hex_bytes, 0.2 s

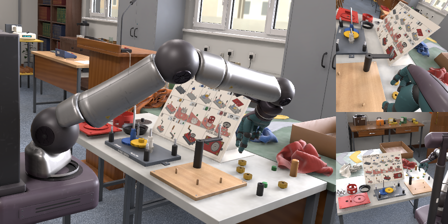R 252 372 1199, -26 97 0, 1 0 100, 26, tips 15 18 124, 15 76 125, 6 43 74, -10 40 66, -21 39 59. Base. Camera 489, 2 23 97, 100 -8 0

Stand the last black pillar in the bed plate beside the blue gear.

68A6BD8CA7F780F810B9B800800800800800800800800800800800800800800800800800800
